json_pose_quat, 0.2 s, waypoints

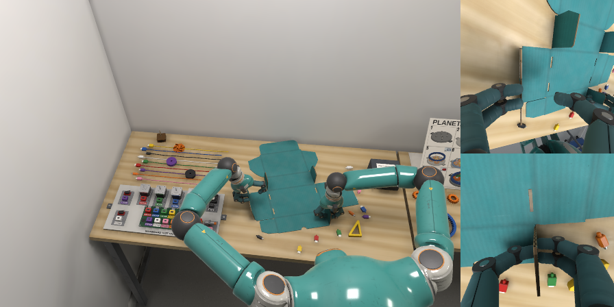R 439 -104 12, 0 -1 -100, -1 -100 1, 0, tips 0 -9 128, 12 6 130, -12 6 130. L 543 180 80, 0 -43 -90, 1 -90 43, 43, tips 0 32 129, 12 -27 129, -12 -27 130. Base. Camera -347 367 1406, 65 -7 -76, -15 -99 -3
{"right": {"position": [0.439, -0.104, 0.012], "rotation": [0.006, 1.000, -0.006, -0.001], "gripper": 0.000, "thumb": [0.000, -0.009, 0.128], "index": [0.012, 0.006, 0.130], "middle": [-0.012, 0.006, 0.130]}, "left": {"position": [0.543, 0.180, 0.080], "rotation": [0.222, 0.975, 0.004, -0.001], "gripper": 0.043, "thumb": [0.000, 0.032, 0.129], "index": [0.012, -0.027, 0.129], "middle": [-0.012, -0.027, 0.130]}, "base": [0.000, 0.000, 0.000]}

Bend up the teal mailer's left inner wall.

{"right": {"position": [0.439, -0.104, 0.006], "rotation": [0.006, 1.000, -0.006, -0.003], "thumb": [0.000, 0.007, 0.116], "index": [0.012, -0.005, 0.125], "middle": [-0.012, -0.004, 0.125]}, "left": {"position": [0.544, 0.175, 0.083], "rotation": [0.308, 0.951, 0.004, -0.004], "gripper": 0.044, "thumb": [0.000, 0.032, 0.130], "index": [0.012, -0.029, 0.131], "middle": [-0.012, -0.029, 0.132]}}
